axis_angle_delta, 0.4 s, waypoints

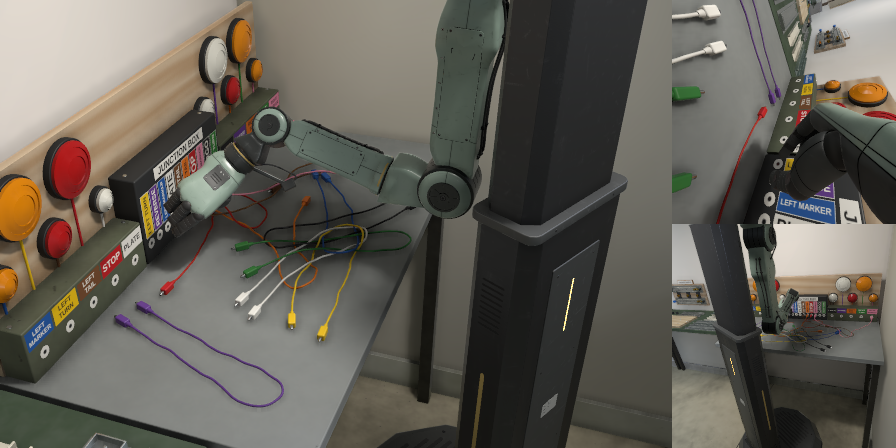R 469 321 81, 61 20 -77, -29 96 2, 10, tips 20 36 148, 21 77 150, 8 52 89, -13 49 80. Base. Camera -670 940 880, 63 -56 -54, -67 -74 -1

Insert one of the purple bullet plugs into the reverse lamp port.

position: -8.2 14.2 -1.5; rotation: -0.10 -0.05 -0.99 8.0; gripper: 1.0; thumb: 0.0 0.0 0.0; index: 0.0 0.0 0.0; middle: 0.0 0.0 0.0; ring: 0.0 0.1 -0.1
base: 0.0 0.0 0.0
